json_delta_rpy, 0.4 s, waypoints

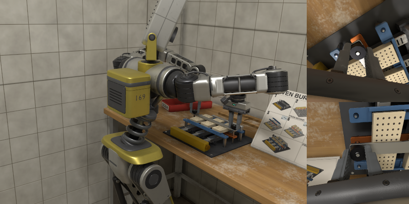R 389 -193 92, 1 0 -100, -17 99 0, 26. L 388 63 92, 0 0 -100, 72 -70 0, 27. Base. Camera -728 -1010 602, 59 75 -29, 79 -61 3

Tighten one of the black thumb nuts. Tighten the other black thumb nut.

{"right": {"position": {"x": -2.6, "y": -1.1, "z": 0.0}, "rotation": {"roll": 0.0, "pitch": 0.5, "yaw": -51.2}, "grip": 0.00}, "left": {"position": {"x": 0.0, "y": 0.0, "z": 0.1}, "rotation": {"roll": 0.0, "pitch": 0.0, "yaw": -50.8}, "grip": 0.00}}
